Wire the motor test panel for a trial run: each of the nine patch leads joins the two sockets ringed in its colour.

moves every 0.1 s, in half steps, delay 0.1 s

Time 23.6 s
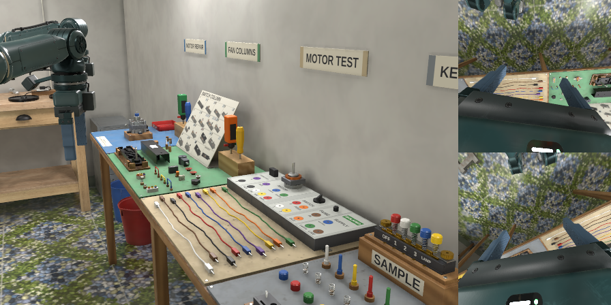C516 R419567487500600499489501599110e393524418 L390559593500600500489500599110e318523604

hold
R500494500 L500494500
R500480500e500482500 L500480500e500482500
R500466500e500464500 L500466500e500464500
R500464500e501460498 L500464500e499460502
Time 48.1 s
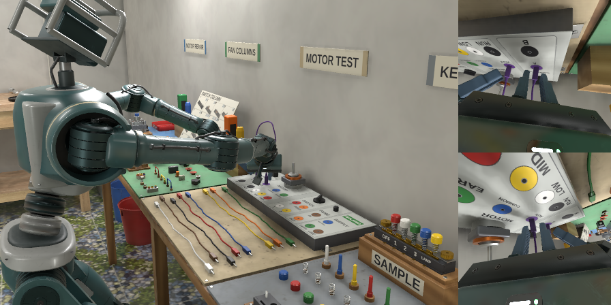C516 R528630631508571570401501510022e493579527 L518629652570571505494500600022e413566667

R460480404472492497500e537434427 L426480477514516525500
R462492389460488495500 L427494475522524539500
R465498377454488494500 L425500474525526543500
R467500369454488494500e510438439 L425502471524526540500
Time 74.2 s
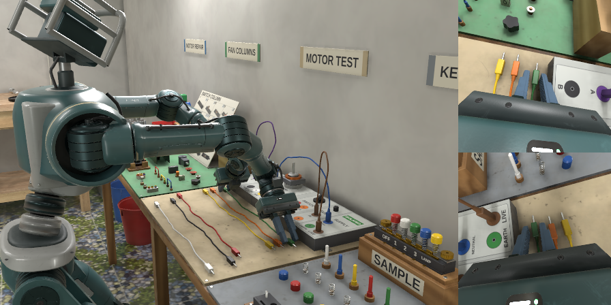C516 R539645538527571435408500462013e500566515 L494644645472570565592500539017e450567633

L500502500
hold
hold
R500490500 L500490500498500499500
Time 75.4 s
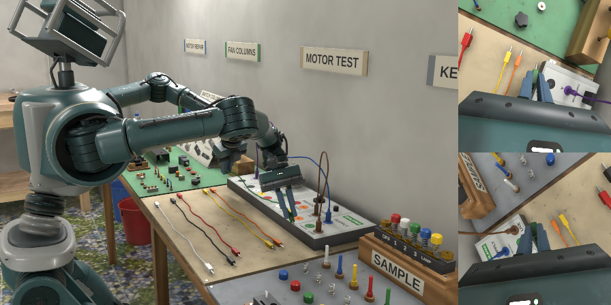C516 R539627538524588458403523493011e502552497 L496626640487590543580484557011e440554646

R501482503542532484500 L516484465473478465500
R499488502541532486500 L518490462473478465500
R498494504541532486500 L521494457473478465500
R502498505541532483500 L524500454473480465500
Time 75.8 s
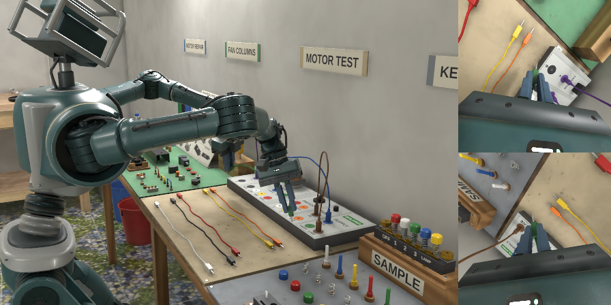C516 R538623539529595484410532530011e501549479 L500622631510597521561478576011e431553655

R503500506541532483500 L532502453473480465500e483508516
R507502508542530484500 L539500453473478465500
R511502508542530484500 L548500453475478466500
R513502509542532484500 L553502456475480466500
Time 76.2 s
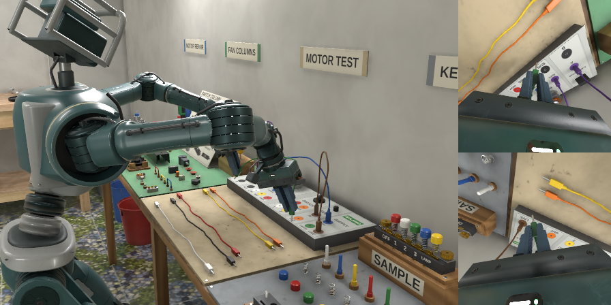C516 R540623540538592504423530556011e500551470 L507622622530595507544480588011e429555657

R514500512542532484500 L555500457473480465500
R516500513541532483500 L555500461474480464500
R515500510540530485500 L551500468475480466500
R517502511539528487500 L551502477476480469500e505528498
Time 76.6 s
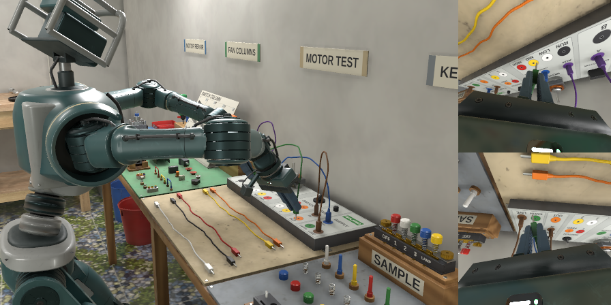C516 R543623543554581523445514582011e497558460 L521622612556583495522491597011e430563657

R519504510534526487500e498514492 L551504484479482471500e508528493
R523508512526520489500e502520501 L555508491484488478500
R528512515514512494500 L560512498491492486500
R530516511505506498500 L561512501497496494500
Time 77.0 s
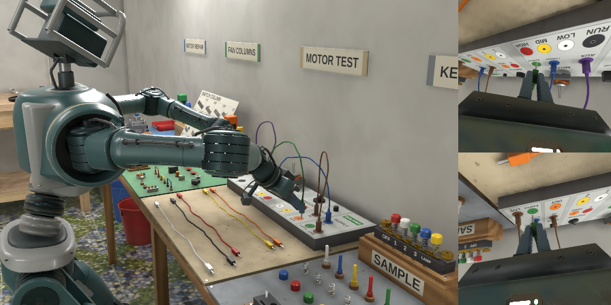C516 R547624546563572529458501591011e497561459 L532623610569572492512499599011e432567655

R524514510 L550516499
R516510508 L537510499
R511506506 L523506499
R507504504501500498500 L514504499
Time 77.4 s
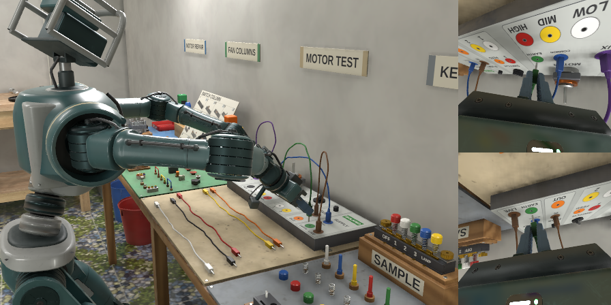C516 R553627548564571529459500591011e499564463 L542626610570571492511500599011e439571648

L507504499
hold
hold
hold
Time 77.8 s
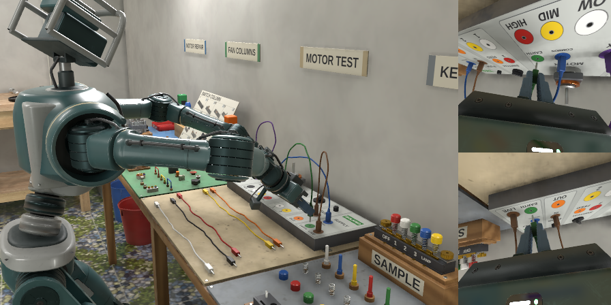C516 R553628548565571529459500591011e499564463 L543627610570571492511500599011e440571647

hold
R501506498 L500504500
R501510498 L500508500
R501512498 L500510500
R501512498 L500510500
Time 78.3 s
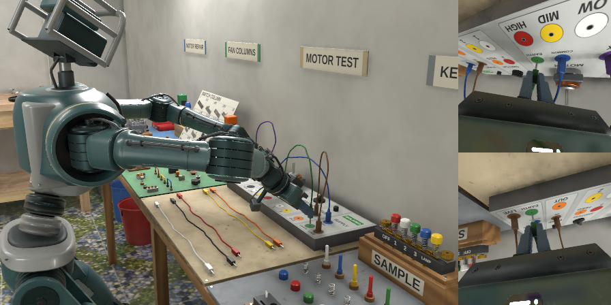C516 R553629548565571529459500591011e499565463 L543628610570571492511500599011e440572647

R500512500 L500512500
R500512500 L500512500
R500518500 L500518500
R500526500 L500524500
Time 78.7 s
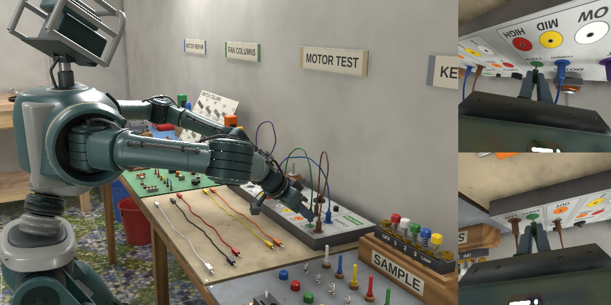C516 R553632548565571529459500591011e499566464 L543630610570571493511500599011e440573647

R500532500 L500530500
R500532500 L501534498
R500538500e502508508 L501538498
R500536500 L501540498
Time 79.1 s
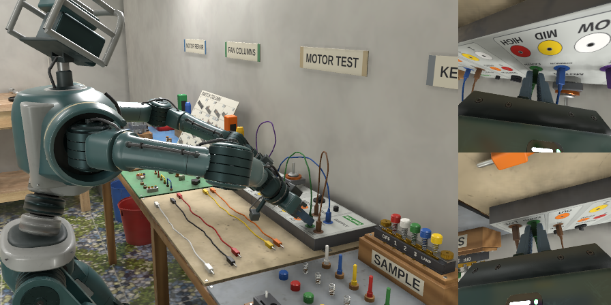C516 R553635548566569529459500591011e499569464 L543633610572569493511499599011e440576646

R500536500 L501538498
L501534498
R500524500 L501524498
R500514500 L501512498e506490497
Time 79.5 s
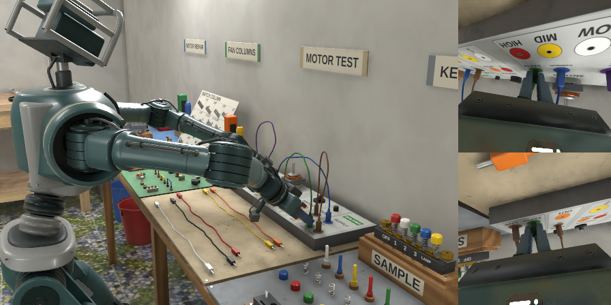C516 R553635548567568530459500591011e499569465 L543634610572569493511499599011e440576646

R500504500 L501504498
R500498500 L501498498
L501496498
R500496500
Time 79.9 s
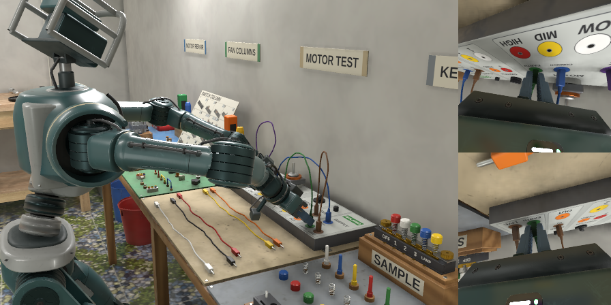C516 R553635548565570529459500591011e499568464 L543634610570571493511500599011e440574646

hold
hold
hold
R500498500500500500511 L500496500500500500511
